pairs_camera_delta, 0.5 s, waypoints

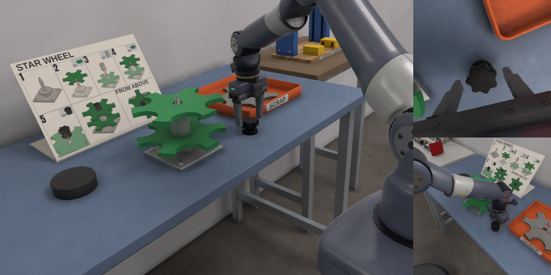R 127 -58 1186, 9 90 43, 78 -33 53, 72. Base. Camera 519, -9 -90 -43

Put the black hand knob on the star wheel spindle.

position x=+2 y=+22 z=+11 rotation rx=+0.0 ry=-0.8 rz=-0.4 | base forward=+0 left=+0 turn_left=+0.0
